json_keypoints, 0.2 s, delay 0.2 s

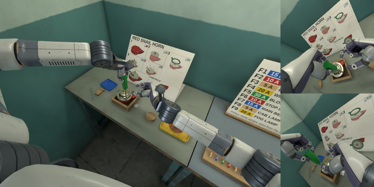R 537 239 164, -2 95 -31, 100 2 0, 22, tips 15 21 124, 15 73 125, 6 43 74, -10 40 66, -22 39 59. L 537 304 206, 1 0 -100, -100 -1 -1, 11, tips 16 -28 124, 15 -64 125, 6 -45 63, -10 -42 56, -22 -41 51. Base. Head 24 48. Camera 122 32 645, 61 27 -74, 41 -91 0
{"right": {"points": [539.4, 124.9, 201.5, 515.5, 238.6, 164.6, 557.9, 239.5, 164.4], "thumb": [15.0, 20.5, 124.4], "index": [15.0, 73.0, 125.4], "middle": [6.3, 42.9, 73.7], "ring": [-10.0, 40.4, 66.1], "little": [-21.7, 39.0, 59.2]}, "left": {"points": [536.5, 303.7, 326.4, 521.4, 303.8, 206.3, 552.8, 304.1, 206.5], "thumb": [16.1, -28.1, 124.3], "index": [15.2, -63.9, 125.3], "middle": [6.4, -44.9, 62.6], "ring": [-10.0, -42.4, 56.3], "little": [-21.7, -41.4, 50.8]}, "base": [0.0, 0.0, 0.000], "head": [0.420, 0.838]}

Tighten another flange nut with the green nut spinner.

{"right": {"points": [539.3, 125.9, 201.3, 515.4, 239.5, 164.4, 557.9, 240.5, 164.3], "thumb": [15.1, 20.1, 124.5], "index": [15.0, 72.8, 125.4], "middle": [6.3, 43.1, 73.9], "ring": [-10.0, 40.5, 66.1], "little": [-21.4, 38.9, 59.3]}, "left": {"points": [537.1, 304.8, 326.4, 527.1, 307.6, 206.4, 546.3, 302.1, 206.4], "thumb": [16.1, -46.1, 119.3], "index": [18.0, -44.9, 118.5], "ring": [-10.0, -43.4, 55.3], "little": [-21.0, -40.6, 51.5]}, "base": [0.1, 0.0, 0.000], "head": [0.418, 0.837]}
